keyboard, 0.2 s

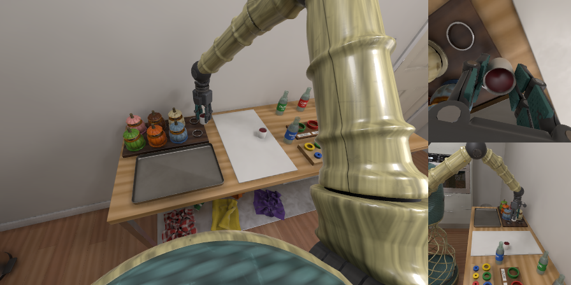R -55 510 696, 0 100 -2, 86 0 -51, 42. Base. Head -16 45. Camera 620, 0 71 70, 100 0 0

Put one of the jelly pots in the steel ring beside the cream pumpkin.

> a31 f4 w34 x4
